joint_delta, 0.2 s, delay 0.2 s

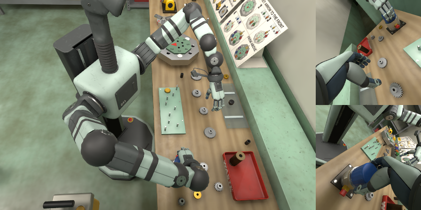R joints 133 19 26 82 -6 -73 -110, 485 -119 97, 1 0 -100, -58 81 0, 71, tips 13 -3 104, 18 81 105, 3 81 105, -11 82 102. L joints 147 53 52 118 49 -17 -57, 467 184 150, -1 0 -100, -78 63 0, 56, tips 12 -5 104, 17 -73 105, 3 -74 105, -10 -74 102. Torso joints 587. Base. Camera 504 -369 845, -28 49 -83, 84 54 4

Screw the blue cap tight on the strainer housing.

R448300382331310232170492t500506500i500495500m500495500r500495500 L500501500502500501500501t500500500i500500500m500500500r500500500 B500500500
